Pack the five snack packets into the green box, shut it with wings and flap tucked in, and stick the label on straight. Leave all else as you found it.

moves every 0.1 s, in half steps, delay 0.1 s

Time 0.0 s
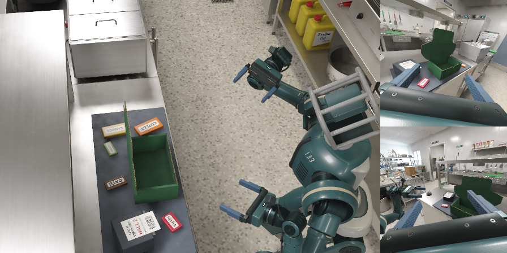C548 R564789554439506421421482559110e591849638 L547822469417513555556504583110e603885416

hold
R500498500 L500498500
R500490500e500490500 L500490500e500490500
R500480500e500480500 L500480500e500480500
R500470500e500470500 L500470500e501470502
R500462500e500462500 L500462500e500462500
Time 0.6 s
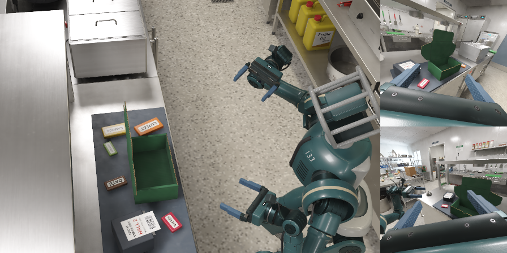C548 R564787554439506421421482559110e590847638 L547819469417513555556504583110e603883415

R500452500e499454498 L500452500e498452496
R500446500e496446497 L500446500e496444493
R500450500e499450498 L500450500e498450496
R500454500e500454500 L500454500e499454498
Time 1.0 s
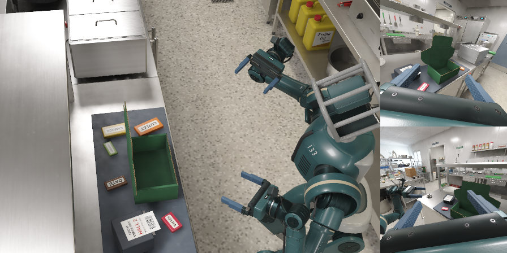C548 R564777554439506421421482559110e590837638 L547809469417513555556504583110e602873415

R500458500e500456500 L500456500e500458500
R500456500e500456500 L500456500e500456500
R500456500e500456500 L500456500e500458500
R500458500e500458500 L500460500e501460502
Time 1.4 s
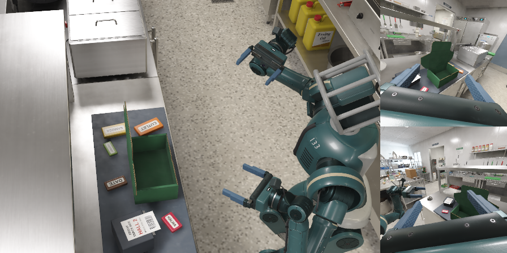C548 R564767554439506421421482559110e590827638 L547800469417513555556504583110e602863414

R500458500e500458500 L500458500e500458500
R500460500e500460500 L500460500e501460502
R500458500e500458500 L500458500e500458500
R500460500e500460500 L500460500e500460500
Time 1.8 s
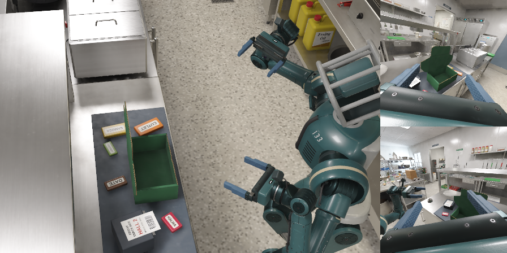C548 R564758554439506421421482559110e590818638 L547791469417513555556504583110e602854414

R500462500e500460500 L500460500e500460500
R500460500e500460500 L500460500e500460500
R500460500e501460502 L500460500e501462502
R500458500e500458500 L500458500e500458500
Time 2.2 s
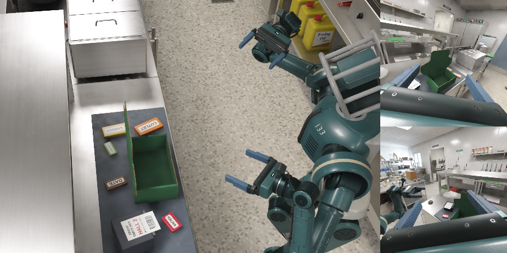C548 R564750554439506421421482559110e590810638 L547782469417513555556504583110e602845414

R500458500e500458500 L500458500e500458500
R500458500e500458500 L500458500e500458500
R500460500e500460500 L500460500e501460502
R500458500e500458500 L500458500e500458500
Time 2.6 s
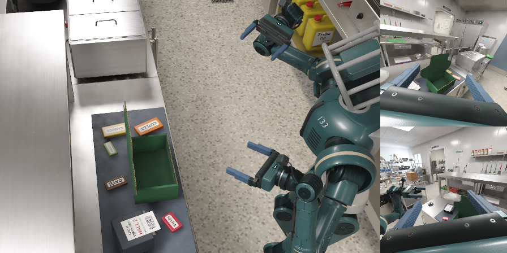C548 R564741554439506421421482559110e590801638 L547773469417513555556504583110e602836414

R500458500e500458500 L500460500e500460500
R500462500e501462502 L500462500e501464502
R500470500e504470503 L500470500e504472507
R500480500e504478503 L500480500e505482509
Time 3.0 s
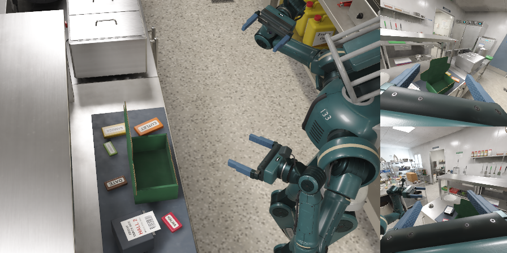C548 R564732554439506421421482559110e590792638 L547765469417513555556504583110e602828414

R500490500 L500490500e503492505
hold
hold
hold
B501498503
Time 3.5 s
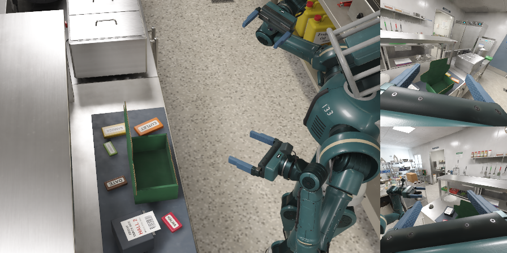C548 R564730554439506421421482559110e591789638 L547762469417513555556504583110e603826416

B505494510
B510489520
B515484530
B520479539
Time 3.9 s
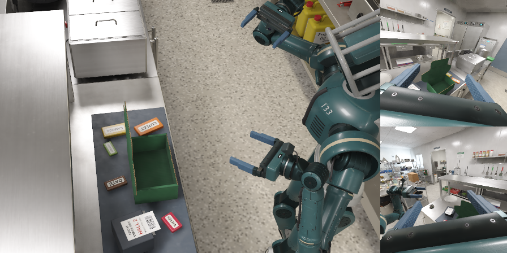C548 R562729554441506419420482557110e586789639 L547762468416513552553504585110e604826417

B524474547
B527470553
B529468558
B532467562
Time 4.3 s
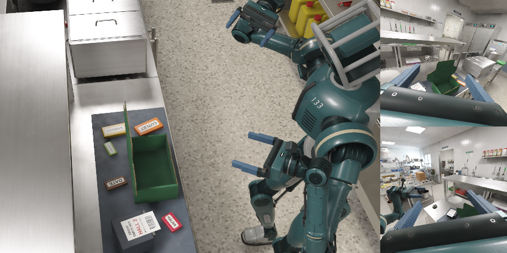C548 R551729553452506412413482546110e563789641 L547762466410513541542504591110e611826423

B534465565
B534464567
B534465566
B533466563
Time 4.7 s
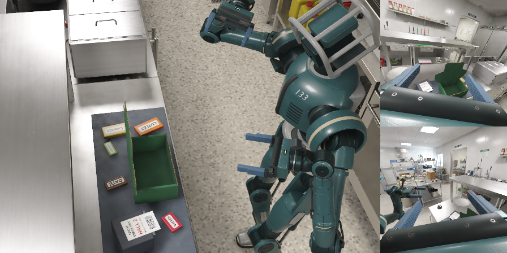C548 R535730549470506405406482529110e531789638 L548762464404513523524504597110e619826433

B531468560
B528470556
B525473550
B521477542
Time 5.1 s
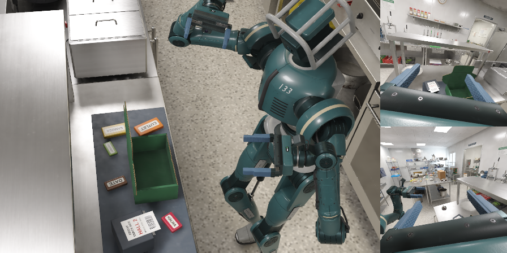C548 R521730543487506401402482511110e502789629 L549762461401513505506504600110e625826443

B517482534
B512486525
B507491515
B503497506
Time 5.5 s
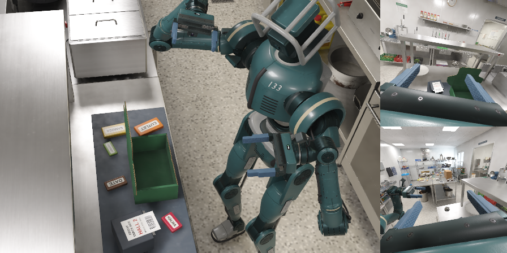C548 R513730538498506400402482501110e485789622 L550762459401513495495504600110e627826450

hold
hold
hold
hold
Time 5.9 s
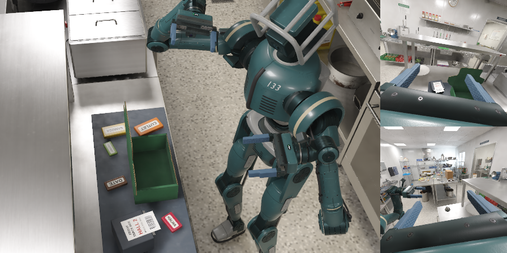C548 R513729537499506400402482500110e484789621 L551762459401513494494504600110e627826450

R477542512513506498500
R457584522522514495500
R447604532529518494500
R446604534528520493500
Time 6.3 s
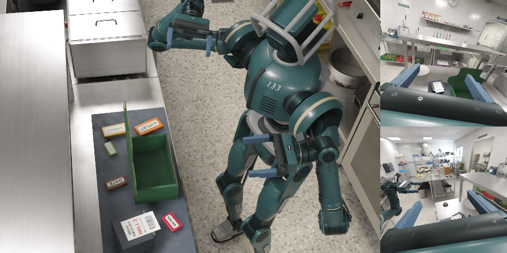C548 R509738539494514401401484503110e485793626 L551762459401513494494504600110e627826450

R446604534528522493500
R448604535528522493500
R451604536527522491500
R451606536524522490491
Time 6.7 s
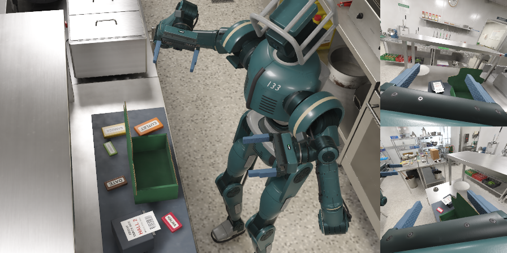C548 R497760547481534408402487515110e490800641 L550762459401513494494504600110e627826450

R455606534521522489500e540528556
R456606533521524489481
R459606534520524490500
R462606535520522490500
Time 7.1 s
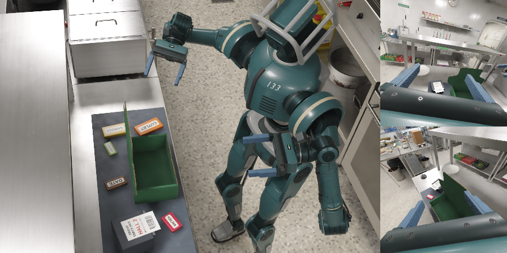C548 R487783554470550419405491530092e499806654 L550762459401513494494504600110e627826450

R464606536519522488500
R469608536518524486500
R474608538516524487500
R481610541516526487500
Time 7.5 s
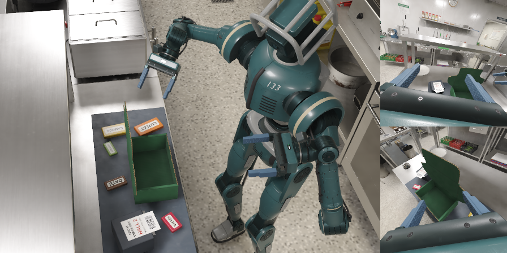C548 R479805561462563432410494544089e508808664 L550762459401513494494504600110e627826450

R487608545515528486500
R490608547515530486500
R497606551514530484500
R500606554516532483500
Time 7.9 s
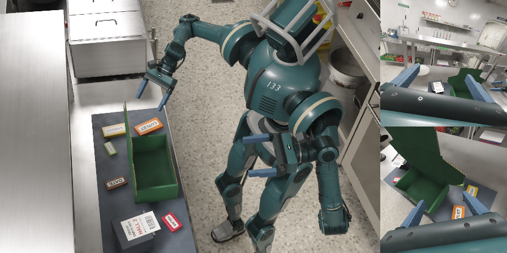C548 R476829570457573447420497561089e515809670 L550762459401513494494504600110e627826450

R503604555513532482500
R504604552512532483500
R502596544511526486500
R500580531508520489500
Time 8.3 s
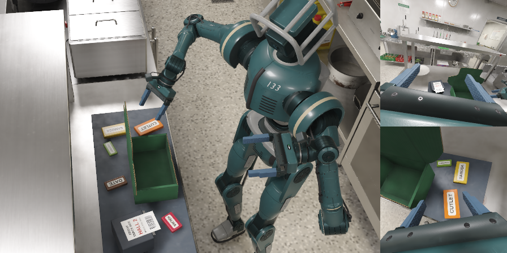C548 R476851581457583464436500577089e521811673 L550762459401513494494504600110e627826450

R499548516505512493500
hold
hold
hold
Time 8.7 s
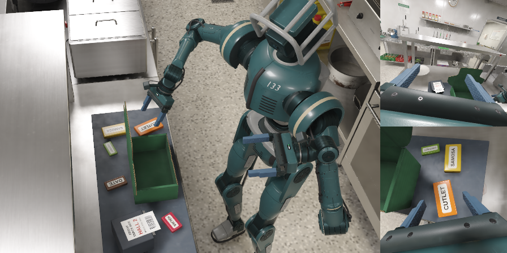C548 R476862586459587472444500583089e523816672 L550762459401513494494504600110e627826450

hold
R488522490
R475544481
R474550480
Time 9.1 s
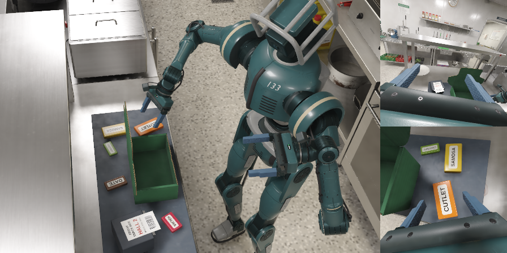C548 R474865584459587472444500583089e523817671 L551762459401513494494504600110e627826450

R478544484
R486536489
R490528494
R496516497
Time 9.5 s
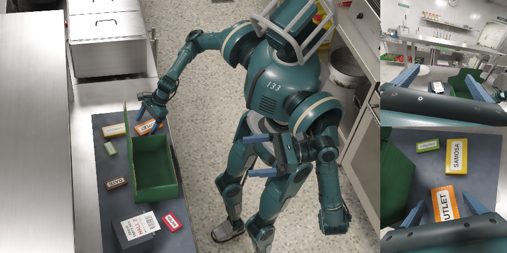C548 R470874581459587472444500583089e523825666 L550762459401513494494504600110e627826450

hold
R500500500
R500500500500500500463
hold
hold
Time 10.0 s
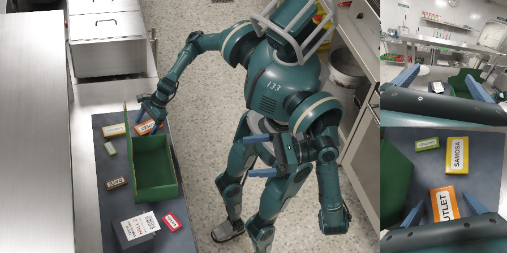C548 R470875581459587472444500583088e524827665 L550762459401513494494504600110e627826450

hold
hold
hold
hold
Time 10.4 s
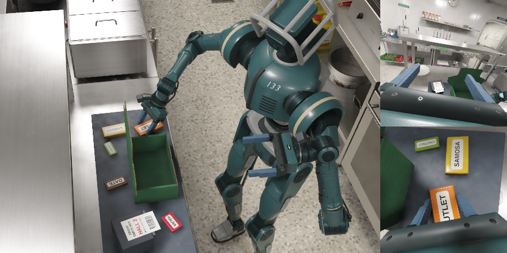C548 R470875581459587472444500583058e524827665 L550762459401513494494504600110e627826450

hold
R500498500500500500494
R503486501
R505470504
R508454507
R513448507
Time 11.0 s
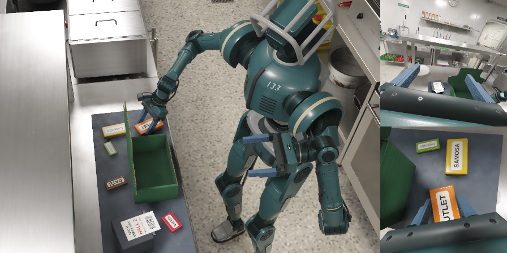C548 R470872581459587472444500583057e523825666 L550762459401513494494504600110e627826450

R509464504
hold
hold
hold
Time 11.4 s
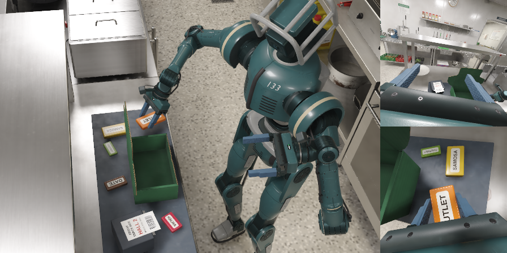C548 R472865582459587472444500583057e522822668 L550762459401513494494504600110e627826450

R504464482499500503500
R507430465497500504500
R502414447497500504500
R497418437497502504500
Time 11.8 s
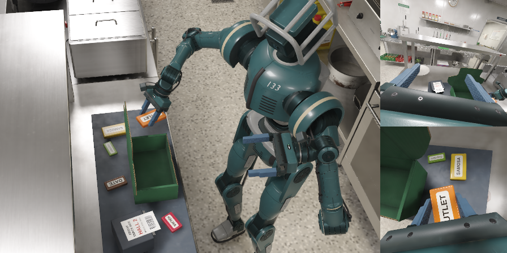C548 R473856578457586471444500583057e520823665 L550762459401513494494504600110e627826450

R493418429496504505500
R494420427496506506500
R499428422497510504500e433496399
R501444419499516503500e429470404
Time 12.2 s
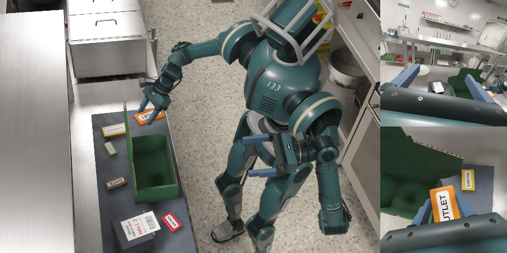C548 R472839563454584471447500585057e508828648 L550762459401513494494504600110e627825450

R505484417500522500500e439466407
R508526418502528495500e455474411
R508562431503528492500e472482431
R506582445503526492500e483484448
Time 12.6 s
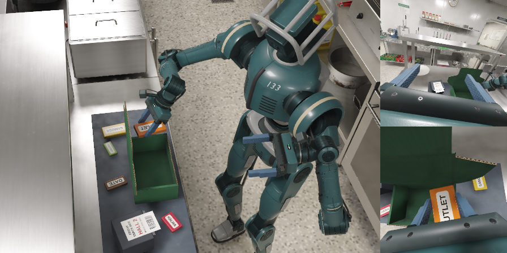C548 R473839545451585480462500593057e496823627 L550762459401513494494504600110e627826450

R505596457501522493500e488486463
R501598466499518494500e491490469
R496594475500512496500e502506477
R495586480499508498500e512522483
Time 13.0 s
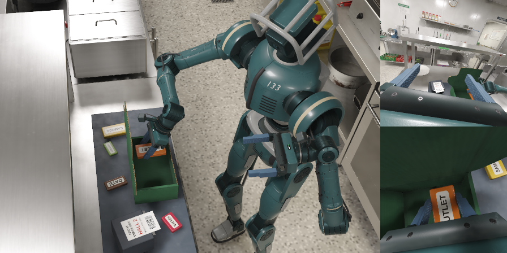C548 R473858537452587489477500597057e493820618 L550762459401513494494504600110e627826450

R496572488
R495554494498502501500
R494538496499500503500
R496528497501500502515
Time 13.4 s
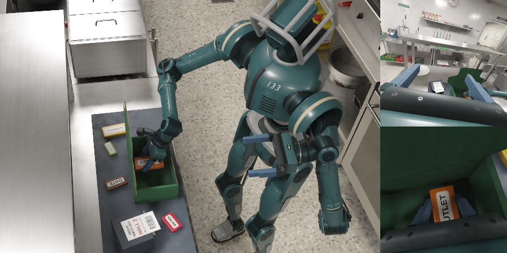C548 R472872534452587490480500598057e495824615 L550762459401513494494504600110e627826450

R497514499
hold
hold
hold
hold
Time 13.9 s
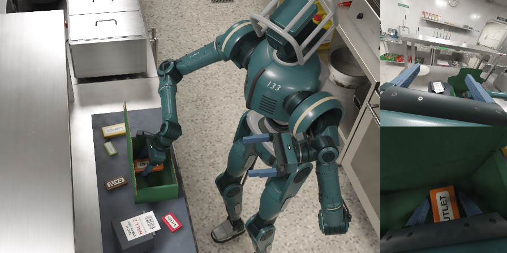C548 R472875534451587490480500598072e496825615 L550762459401513494494504600110e627826450

R502474499498500501500
R503446501
R500418504498502505500
R495406512500502509500e477458507
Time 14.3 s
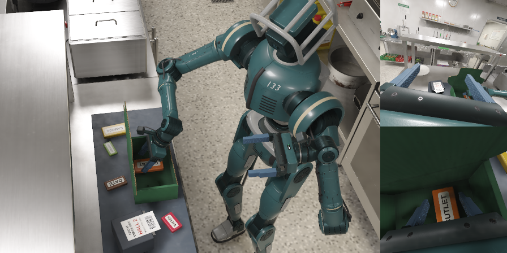C548 R472867534450586490480500598072e495824615 L550762459401513494494504600110e627826450

R488404529498498514500e474450529
R480414548495494521512
R481438573495488521500
R480460589497484520513
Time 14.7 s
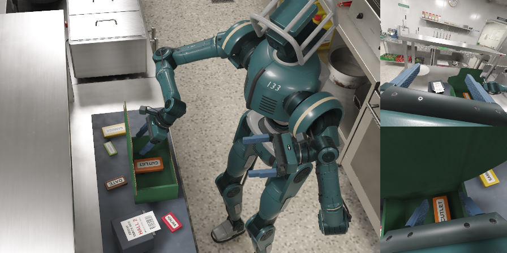C548 R469848542441579486478501597078e491815621 L550762459401513494494504600110e627826450

R480486598497484513500
R476506598498484505500
R468524592499488503500
R459538586500492500500
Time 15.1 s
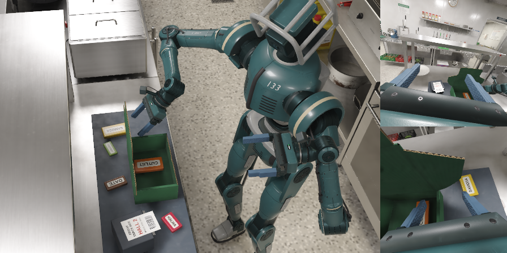C548 R464846562437574477466500594087e495808647 L550762459401513494494504600110e627826450

R450550579501496497500
R445554568502500495500
R445554550502504495500e512488519
R450546534503504496500e501496502
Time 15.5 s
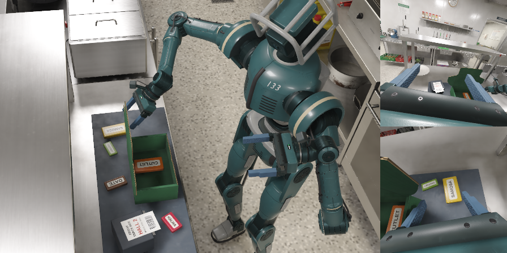C548 R454857577439576476464501593087e504802662 L550762459401513494494504600110e627826450

R469528518
hold
hold
hold
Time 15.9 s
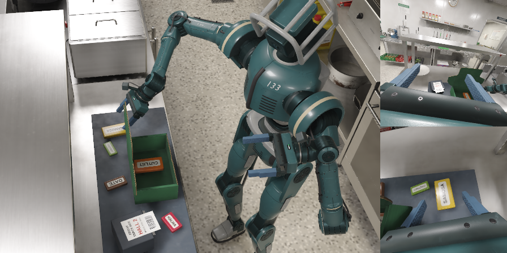C548 R448862581439576478466500594087e504801663 L550762459401513494494504600110e627826450

hold
hold
R480522492
R463542485
R461550484
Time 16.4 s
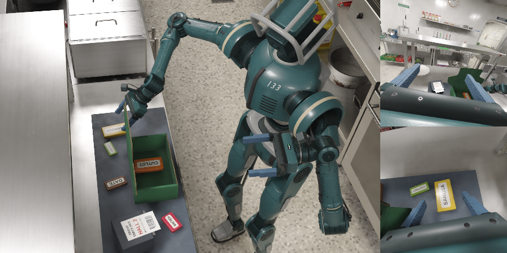C548 R446864580439576478466500594087e503802662 L551762459401513494494504600110e627826450

R467544488500502500500
R476536492
R484528495
R492516497
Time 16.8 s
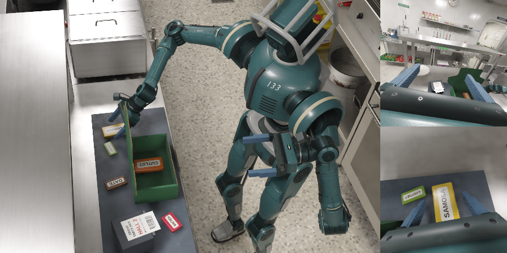C548 R439873577439577478466500594087e501808655 L550762459401513494494504600110e627826450

hold
hold
R502500499499500498462
hold
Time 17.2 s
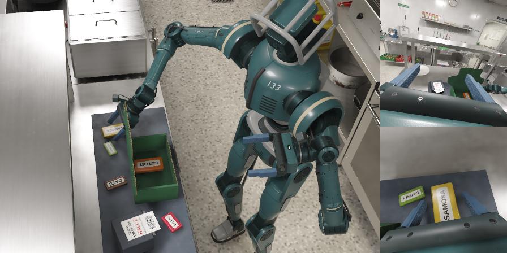C548 R439875577439576478466500594087e501809654 L550762459401513494494504600110e627826450

R498500501500500500500
hold
hold
hold
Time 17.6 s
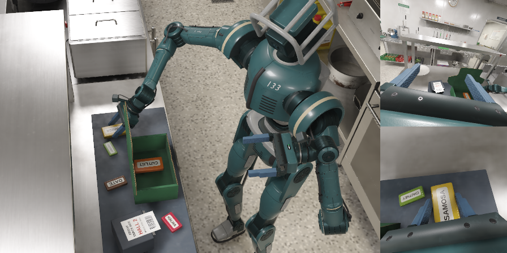C548 R438875577440577478466500594055e501809654 L550762459401513494494504600110e627826450

R503498501
R505486502
R511470504500500500494
R514452506
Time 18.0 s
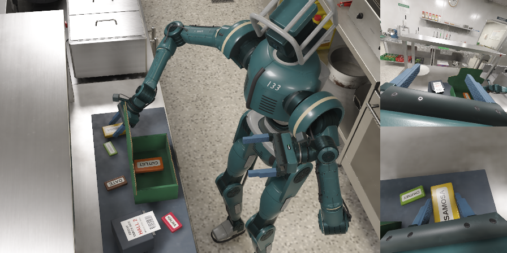C548 R439873577440577478466500594054e501808655 L550762459401513494494504600110e627826450

R517448507
R513464503
hold
hold
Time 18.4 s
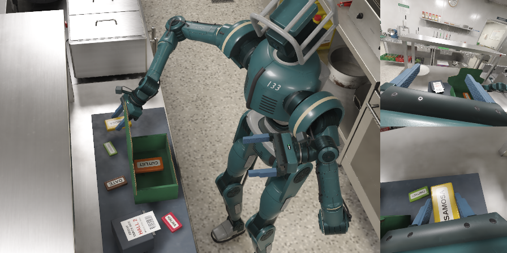C548 R442865578440577478466500594054e502804659 L551762459401513494494504600110e627826450

hold
hold
hold
R531478509499488503500
R563458517497474504500
